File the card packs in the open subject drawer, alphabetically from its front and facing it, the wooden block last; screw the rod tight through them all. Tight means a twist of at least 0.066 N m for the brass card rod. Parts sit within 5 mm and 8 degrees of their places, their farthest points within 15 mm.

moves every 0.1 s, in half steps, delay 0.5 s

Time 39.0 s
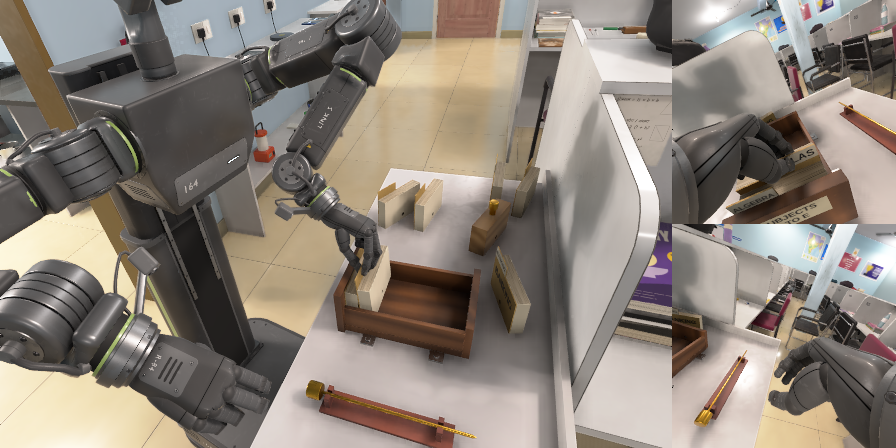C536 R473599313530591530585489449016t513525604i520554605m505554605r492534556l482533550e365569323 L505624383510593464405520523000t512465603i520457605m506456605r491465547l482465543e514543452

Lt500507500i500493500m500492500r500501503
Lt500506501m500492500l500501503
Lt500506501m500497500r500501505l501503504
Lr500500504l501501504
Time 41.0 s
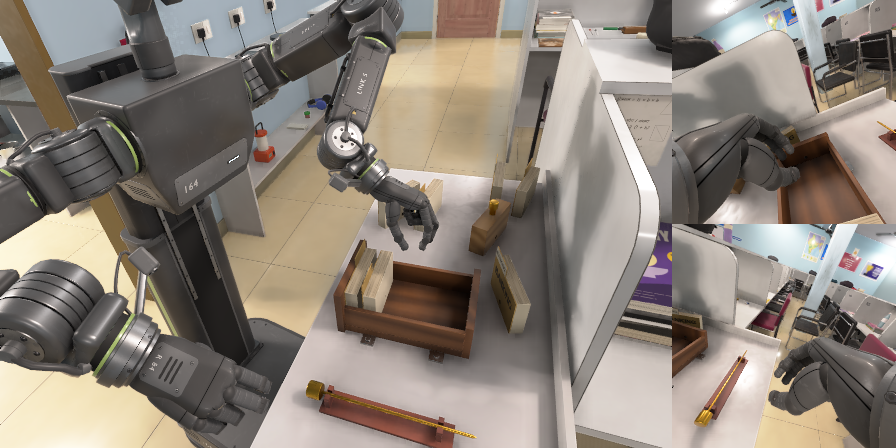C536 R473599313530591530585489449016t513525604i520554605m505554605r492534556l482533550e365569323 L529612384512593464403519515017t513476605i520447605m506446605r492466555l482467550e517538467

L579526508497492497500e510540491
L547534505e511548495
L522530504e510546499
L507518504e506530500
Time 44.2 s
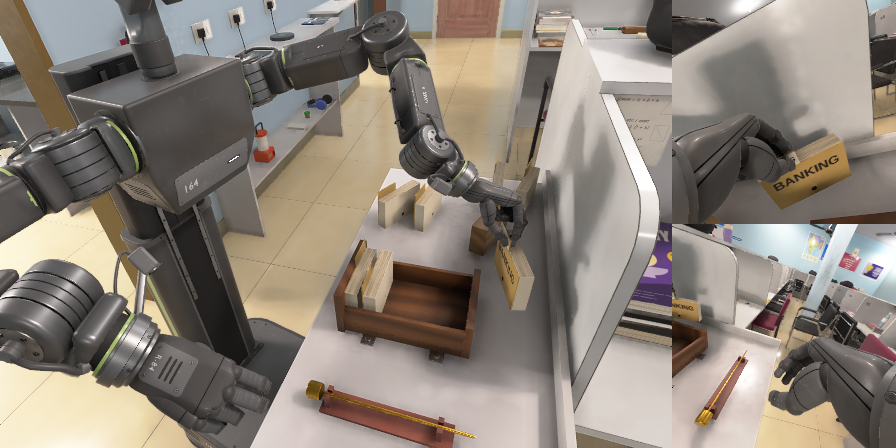C536 R473599313529591530585489449016t513525604i520554605m505554605r492534556l482533550e365569323 L565613386520590463403523502000t513465604i520456605m505456604r492466550l482467545e524554474

L369500507490524501500e501500510
L375504508490524501500r500499499l500499500e500504500
L400514507492520500500
L435526505
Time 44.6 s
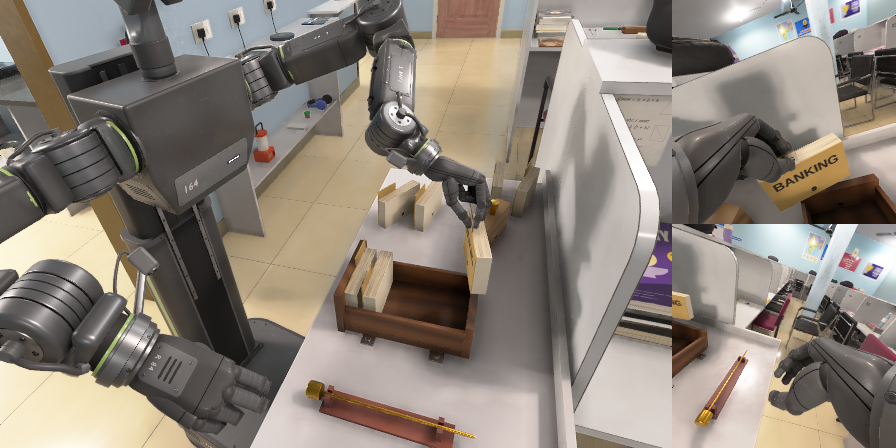C536 R473599313530591530585489449016t513525604i520554605m505554605r492534556l482533550e365569323 L547605387516588456404524512000t512465604i519456605m505456604r492465548l482466543e523548480

L468528503496506501500
L486520502
hold
hold
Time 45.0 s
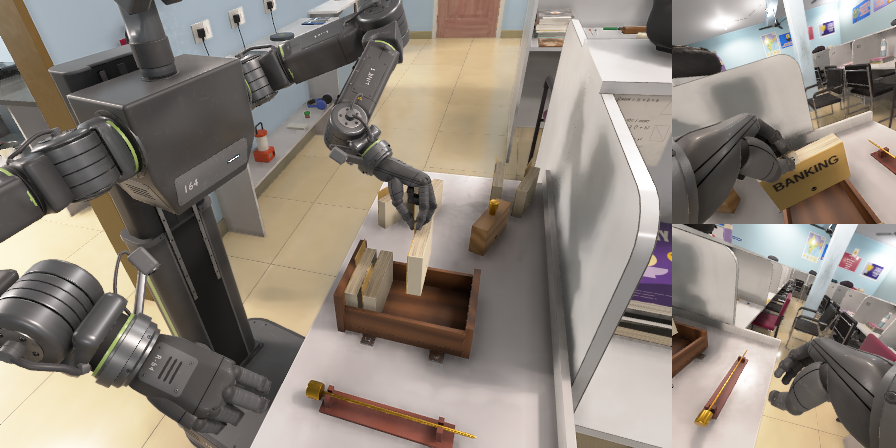C536 R473599313529591530585489449016t513525604i520554605m505554605r492534556l482533550e365569323 L525605388510585449406525524000t512465604i520456605m505456604r492465547l482465543e523547483

hold
hold
L493508504506500500500
L487518506510498499500t505465476m499515491r499499500
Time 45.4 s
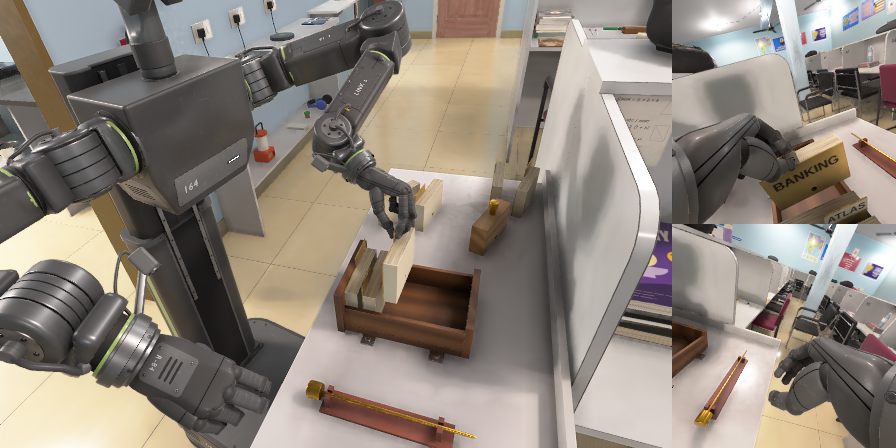C536 R473599313530591530585489449016t513525604i520554605m505554605r492534556l482533550e365569323 L520609388508584447407526527000t512465604i520456605m505456604r492464547l482465543e524550481

L479522508510498499500
L478520509
L480520510e500504485
L489520512
L496514514
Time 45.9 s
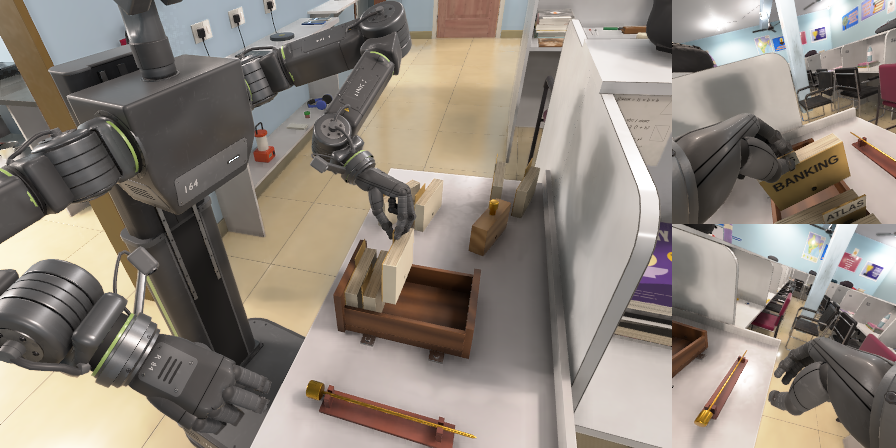C536 R473599313530591530585489449016t513525604i520554605m505554605r492534556l482533550e365569323 L519610388508585448407525528000t512465604i520456605m505456604r492464547l482465543e524551481

L501508516502500499500
L502504514
L501506510504500499500
L499508502506500498500
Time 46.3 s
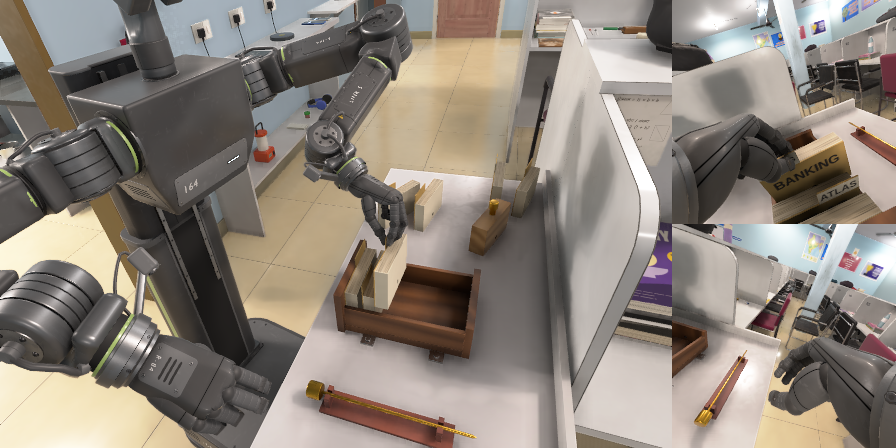C536 R473599313530591530585489449016t513525604i520554605m505554605r492534556l482533550e365569323 L516613389508587452407524528000t512464603i520456605m505456604r491464547l482464543e524552477

L498510499506500498500
L497510497506500498500
L496512495506500498500
L496512493508500498500
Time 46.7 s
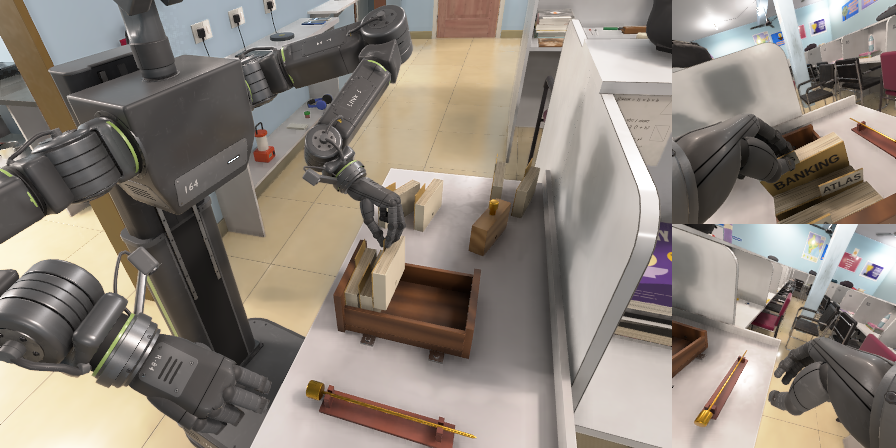C536 R473599313530591530585489449016t513525604i520554605m505554605r492534556l482533550e365569323 L516616391509587452407524528000t512464603i520456605m505456604r491464547l482464543e524552478

L495514491
L496508493503500497500
L497504497
hold
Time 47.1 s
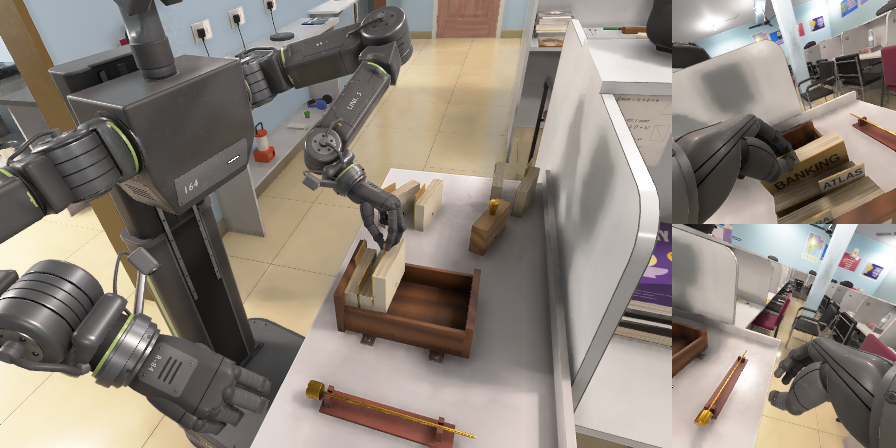C536 R473599313530591530585489449016t513525604i520554605m505554605r492534556l482533550e365569323 L515618391509589455407524529000t512464603i520456605m505456604r491464547l482464543e524553476

L499498502500500500500
L499498502t504466477i495521488
hold
L499502502501500504500
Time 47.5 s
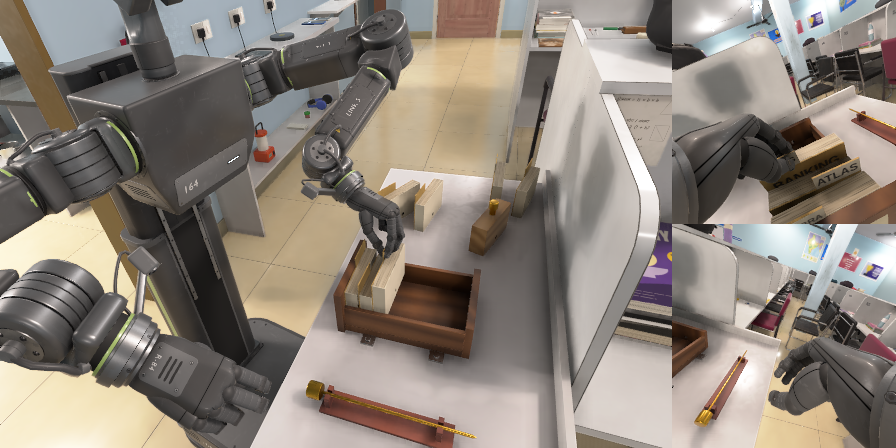C536 R473599313530591530585489449016t513525604i520554605m505554605r492534556l482533550e365569323 L515620389511590459408524530000t512464603i520456605m505456604r491464547l482464543e524554472

L499508502503500512500
L497516505506500519500e503502510
L497522505508500527500e500502508
L497524505507500525500t502481491i498511495m499508496
L497522503506500519500t501500500i500499500m500501500
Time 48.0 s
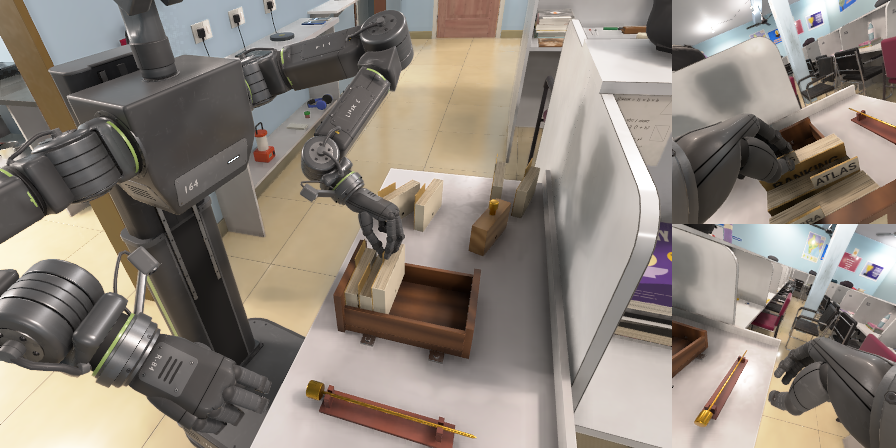C536 R473599313530591530585489449016t513525604i520554605m505554605r492534556l482533550e365569323 L515620389511591459408525530000t512464603i519456605m505456604r491464547l482464543e524554472

L499516502t500501500m500499500
Lt500500499i500498500m500498500
L499502502501500502500t500501499i500498500m500498500
Lt500501500i500497500m500497501
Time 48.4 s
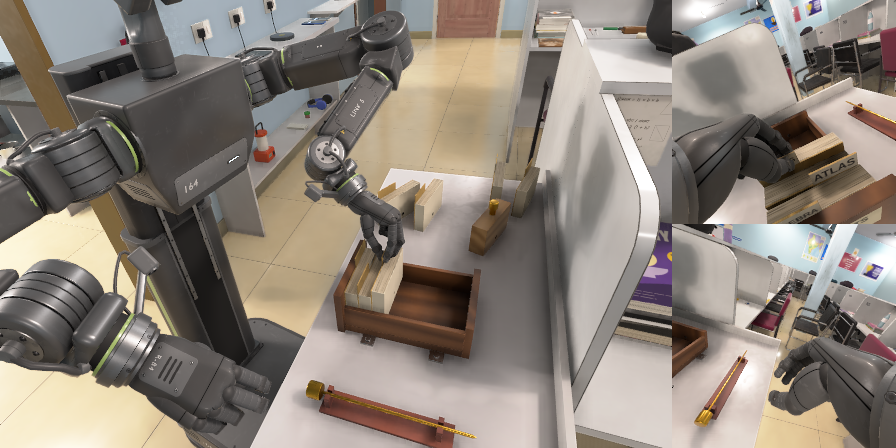C536 R473599313530591530585489449016t513525604i520554605m505554605r492534556l482533550e365569323 L514623389502592462406515530000t512465603i519456605m505456604r491464547l482464543e524554473

Lt500507500i500493500m500491501r500502502l500502502
Lt500507501m500490501r500501502l500501503
Lm500490501r500502505l501502504
Lm500492502r500500504l500500503
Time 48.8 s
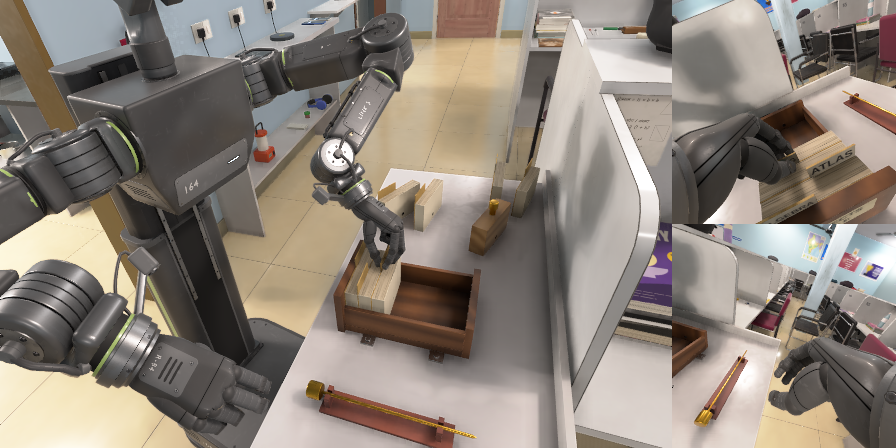C536 R473599313530591530585489449016t513525604i520554605m505554605r492534556l482533550e365569323 L514626389495593465405506531000t512467604i520454605m505455604r491464547l482464543e525555473

Lm500493502r500500502l500500502
L499494504t501502500m500494502r500500502l500500501
L499478504m500495503l501500501
L501452504t500501500r500500502
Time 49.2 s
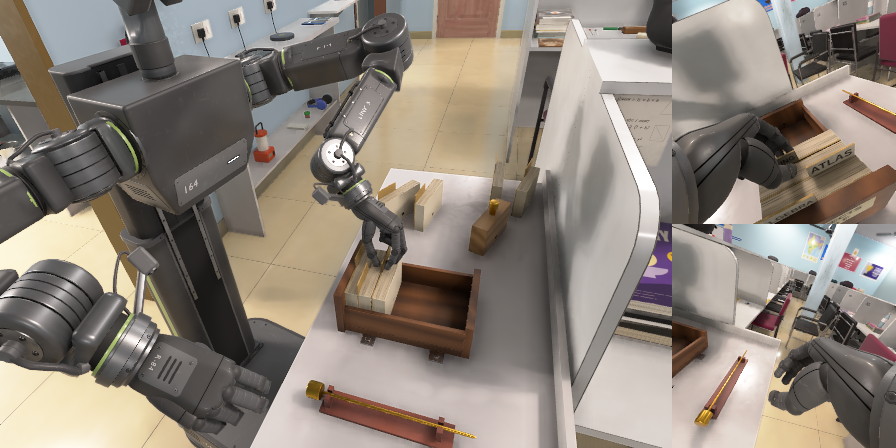C536 R473599313530591530585489449016t513525604i520554605m505554605r492534556l482533550e365569323 L514626389494593465405506531009t512471604i520449605m505451604r491465548l481466544e525555473

L502424508m500504500l500500501e490450524
L508418529499504498500t500499500m500506499r500500501e490448551
L523436562498506499500e492462592
L538464595495510497500r500501501e492492629
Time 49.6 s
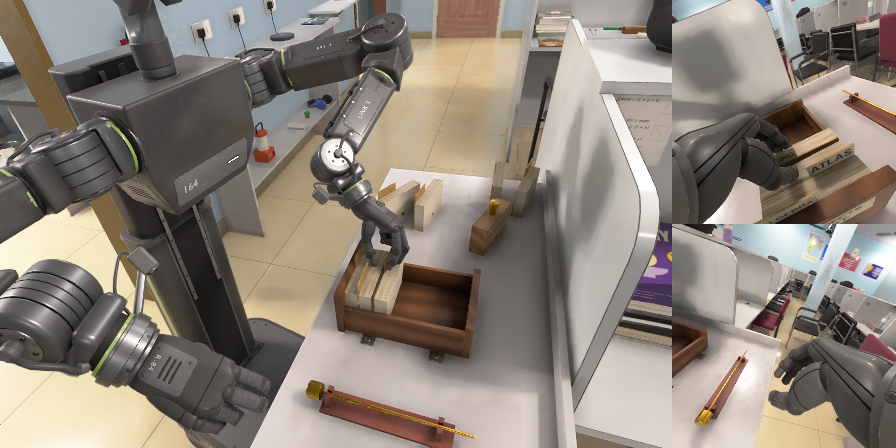C536 R473599313530591530585489449016t513525604i520554605m505554605r492534556l482533550e365569323 L514626389494593465405506530018t512475604i520446605m505443604r491466553l481466548e525555474

L549486617495510497500e485512655
L551500625495512497500
L549506625495512497500e461558670
L549508625494512495500e444578669
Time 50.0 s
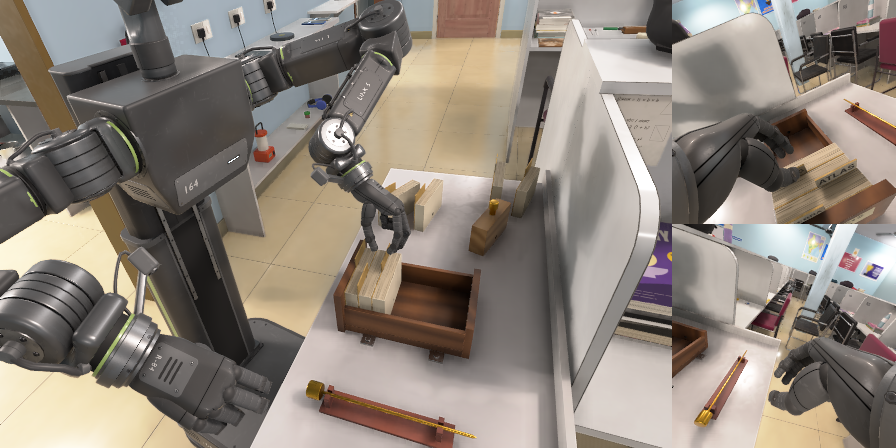C536 R473599313530591530585489449016t513525604i520554605m505554605r492534556l482533550e365569323 L515616391494593465405506531018t513476604i520447605m505444606r491466554l481466549e523548478

L552508626496512495500e425584664
L553508628496512495500e408582648
L553508628496512495500e398576628
L551510625494512495500
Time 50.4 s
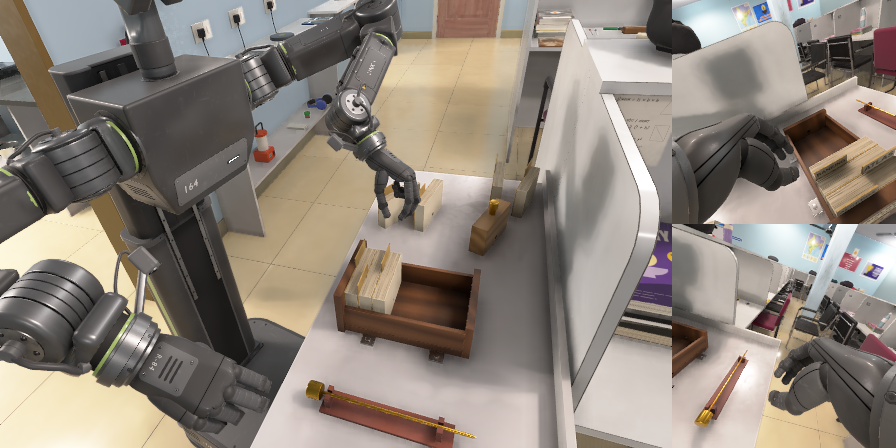C536 R473599313530591530585489449016t513525604i520554605m505554605r492534556l482533550e365569323 L522612408494592462407508536016t513475604i520447605m505446606r491467555l481466549e521549503

L549516617494510495500
L540522594497508497500
L524532562499506496500
L511534530
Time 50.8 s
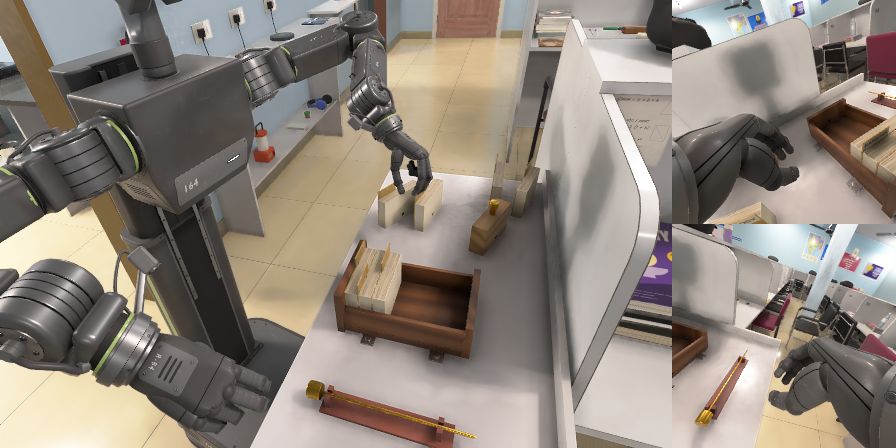C536 R473599313530591530585489449016t513525604i520554605m505554605r492534556l482533550e365569323 L532613429493591460411512543016t513475604i520447605m505446606r491467555l481466549e510562532

hold
L499510504
hold
hold
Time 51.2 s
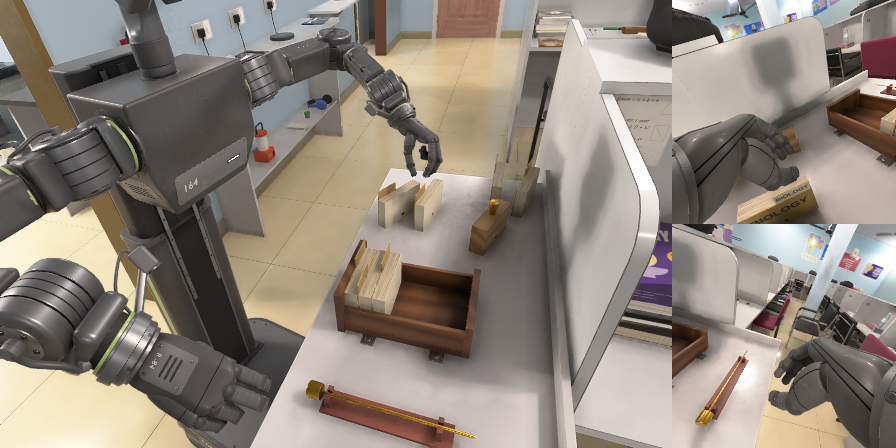C536 R473599313530591530585489449016t513525604i520554605m505554605r492534556l482533550e366569323 L540615449492590458414515548016t513475604i520447605m505446606r491467555l481466549e493573548

hold
L500514500
L500528500
L500540500
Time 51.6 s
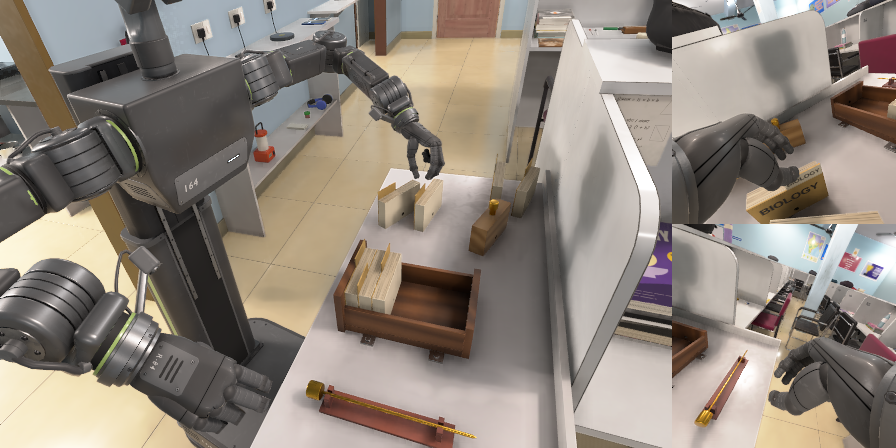C536 R473599313529591530585489449016t513525604i520554605m505554605r492534556l482533550e366569323 L542620453492590458415516550016t513475604i520447605m505446606r491467555l481466549e491574549

L498542501t500498500i500502500m500503500l501501501
L498538501t500496500i500504500m500506500
L499532502i500504500
L499522502t500496500i500505500m500506499
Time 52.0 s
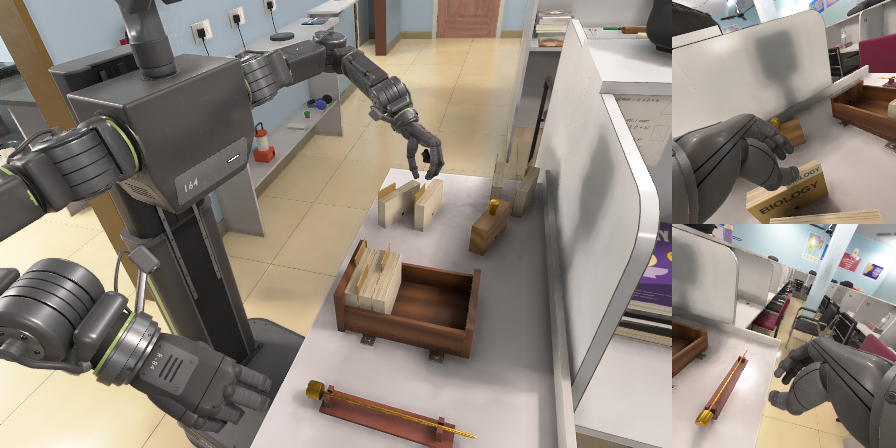C536 R473599313530591530585489449016t513525604i520554605m505554605r492534556l482533550e366569323 L542621453492590458415516549016t513475604i520447605m505446606r491467555l481466549e491574549

Lt500496500i500505500m500506499
L498502501500502500500t500496500i500505500m500505500
Lt500501500i500505500m500505500
L498502501t500492497i499503498m500503498
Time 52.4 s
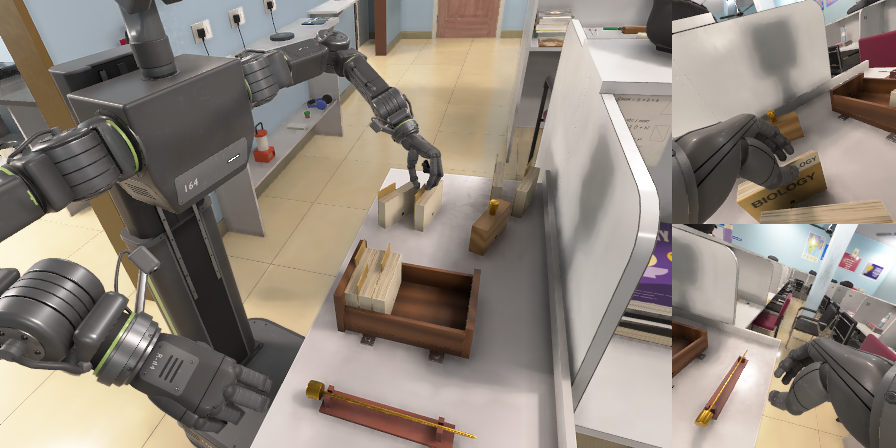C536 R473599313529591530585489449016t513525604i520554605m505554605r492534556l482533550e366569323 L542628453492590458415516549012t513473604i520448605m505449606r491467556l482467550e493574548

Lt503476489i497509495m499509494r500500498l500500498
L498494501t505464479i496515491m498515490
L498480501t506464476i496518489m498516489r500500497l501500498
L498458501t505468480i496518490m498515490l501499498
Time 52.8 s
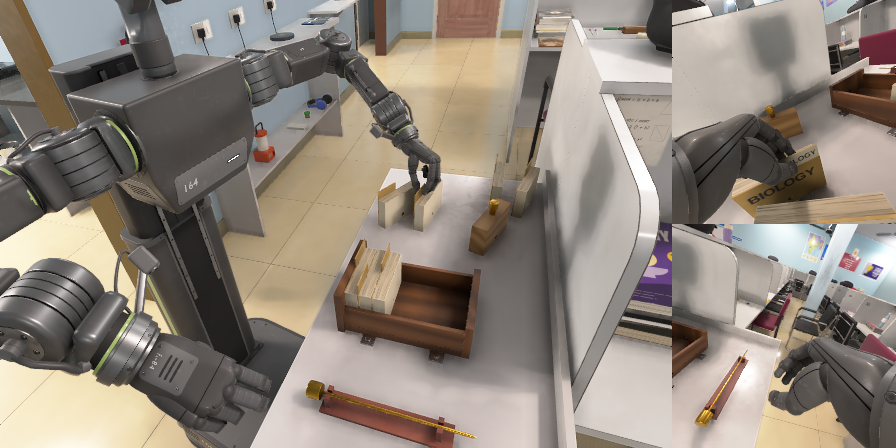C536 R473599313530591530585489449016t513525604i520554605m505554605r492534556l482533550e366569323 L542630453492590458415516550003t513470605i520454605m505455605r491467556l482467550e493574548

L496434501t503475487i497514493m499512493r500500498
L495412497t503476487r500500498l500500498
L494394487500498500500t504472484i496515492m499513492r500500498l500500498
L489398464502496499500t504469481i496517491m500515491r500500498
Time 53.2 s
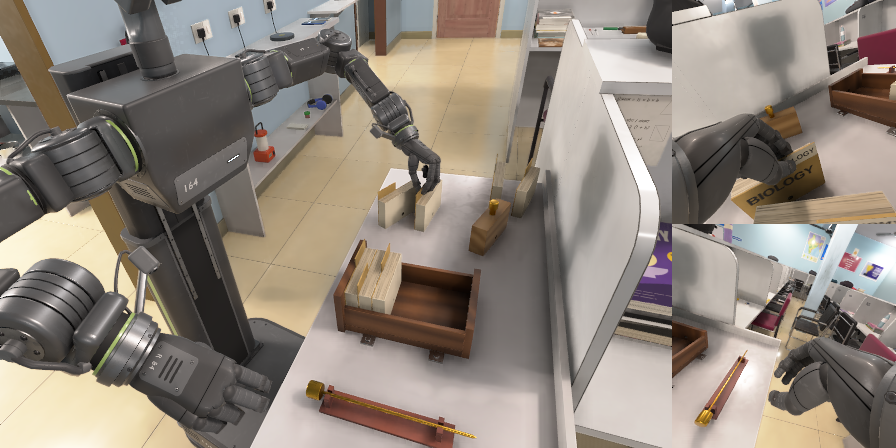C536 R473599313529591530585489449016t513525604i520554605m505554605r492534556l482533550e366569323 L542630453492590458415516550000t513466603i519457604m505457604r491467554l482467549e493574548

L480420431503494497500t505466477i495519489m499517489r500500498l500499498
L472450400503494497500r500499498
L467474382503492497500
L466488377503490495500t505466478r500499499l500499499
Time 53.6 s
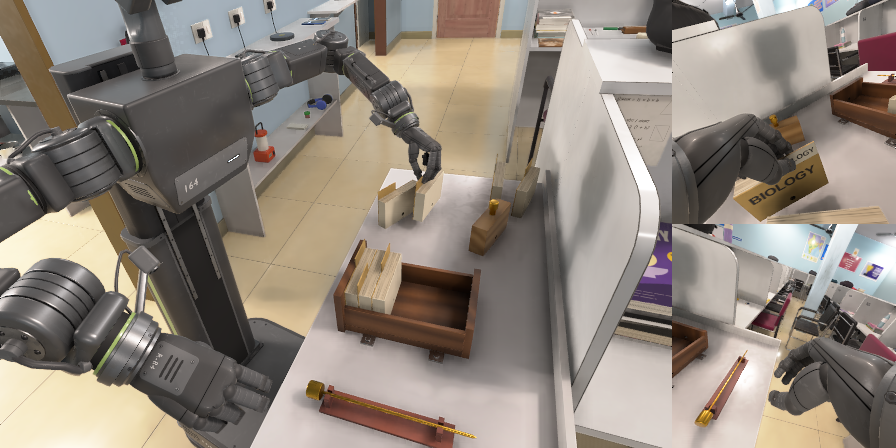C536 R473599313529591530585489449016t513525604i520554605m505554605r492534556l482533550e366569323 L542621453492590458415516550000t513466603i520457604m504457604r492467552l482467546e491574549

L463494375503490495500
L463494375503490495500e588458361
L463494375503490495500r500499499e577458352
L465494375505490494500e564460341
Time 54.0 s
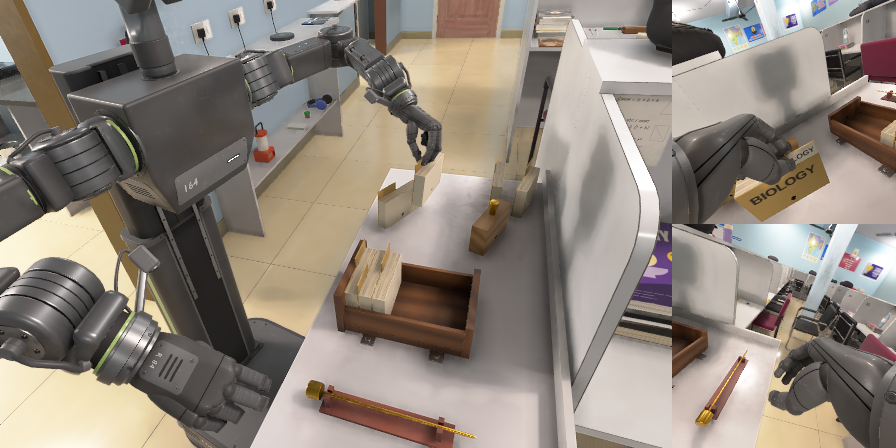C536 R473599313529591530585489449016t513525604i520554605m505554605r492534556l482533550e366569323 L539606443494591459414516548000t513465603i520457604m505457604r492467549l482466544e499569544

L463496375505492494500e549468340
L463496375505492494500e533476338
L463496375503492495500e517478339
L464498379503490497500e500464344
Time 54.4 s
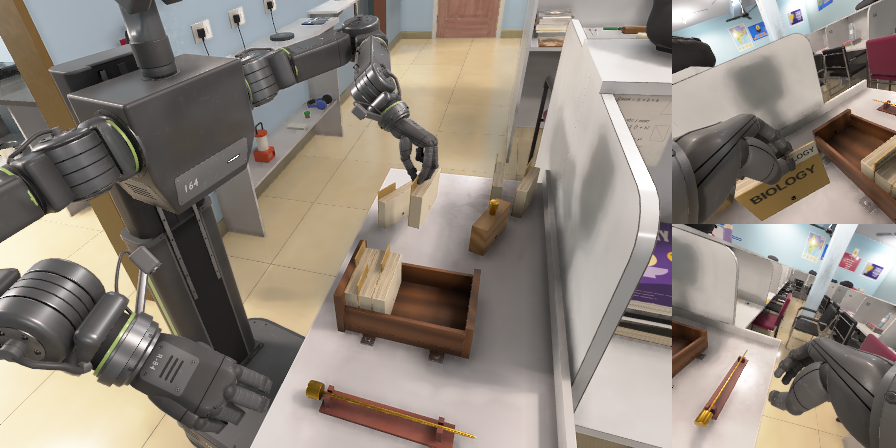C536 R473599313529591530585489449016t513525604i520554605m505554605r492534556l482533550e366569323 L534605421498592462411516543000t513465603i520457604m505457604r492466548l482465543e515562524

L465504387503492497500e483454351
L474512412503492495500e477460380
L484524446e483484422
L493526477
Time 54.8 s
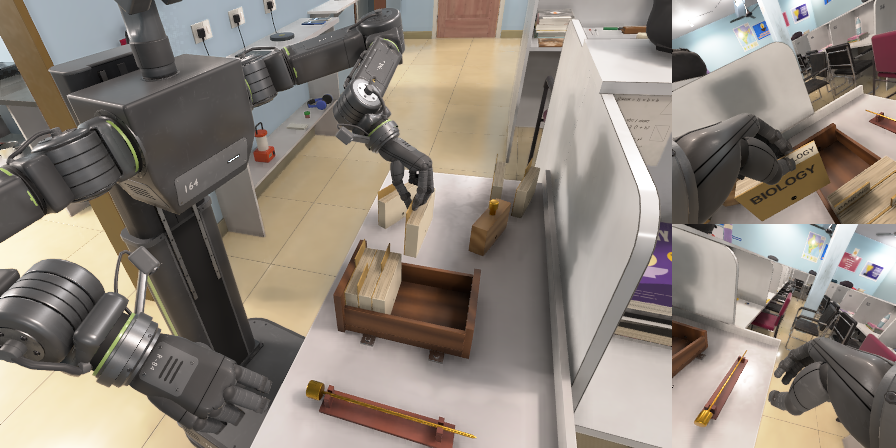C536 R473599313529591530585489449016t513525604i520554605m505554605r492534556l482533550e365569323 L529605402502593464410517539000t513465603i520457604m505457604r492465547l482465543e524555497

hold
hold
hold
hold
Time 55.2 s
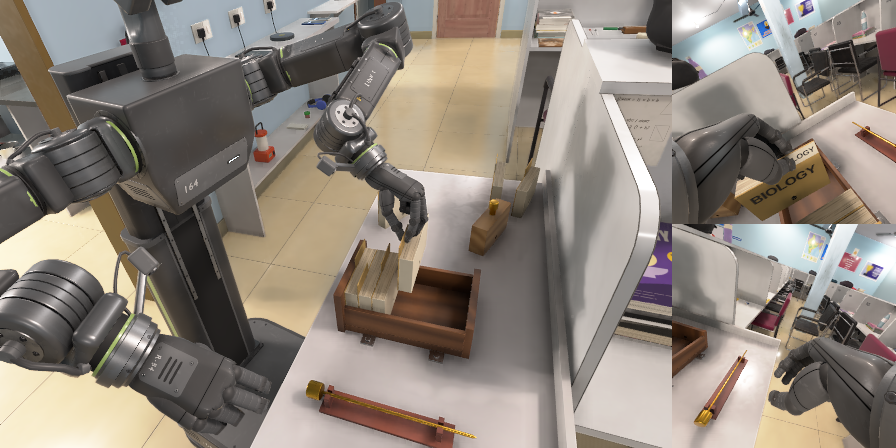C536 R473599313530591530585489449016t513525604i520554605m505554605r492534556l482533550e365569323 L522606379507594467408518534000t513465603i520457604m505457604r492465547l482465543e523549471

L490508507503500497500e495488491
L479516514505500494500e489478483
L473522516505500494500e487480479
L471522515e487482477
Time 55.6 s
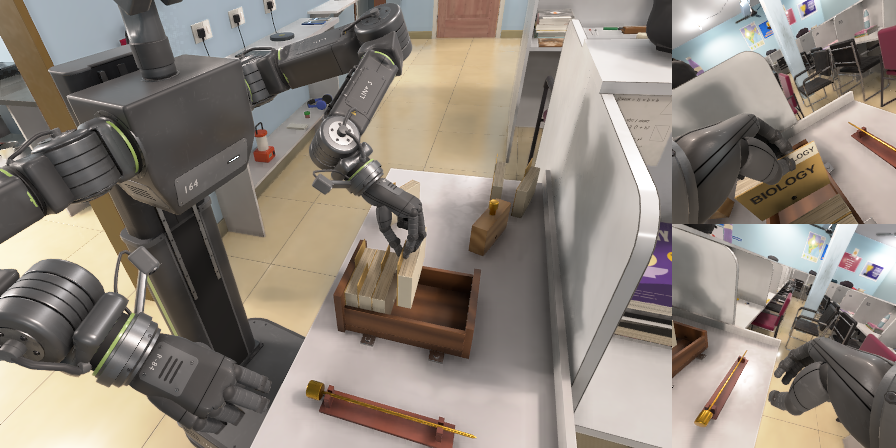C536 R473599313529591530585489449016t513525604i520554605m505554605r492534556l482533550e365569323 L521609376508594467408519533000t513465603i520457604m505457604r492465547l482465543e522549466

L478522511e489488478
L485520505502500499500e489488478
L489516497e491496478
L491510492e494500481
